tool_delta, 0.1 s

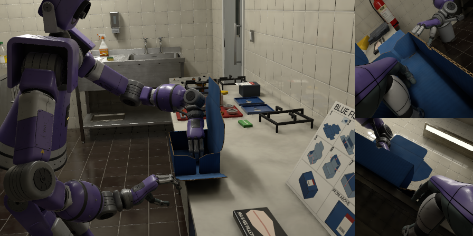R -46 590 1138, 80 53 28, 50 -85 17, 54, tips 15 12 124, 21 82 125, 4 79 125, -12 82 122. L 38 543 1352, 1 100 0, 1 0 100, 54, tips 12 -12 124, 21 -81 125, 4 -81 125, -13 -83 121. Base. Camera 1420, -1 28 96, 100 4 0

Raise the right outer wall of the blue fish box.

R500522491506503498502t500500500i500499500m500504501r500500500 L502501506499501500499t503499501i500500500m500499501r500500500 B500500500
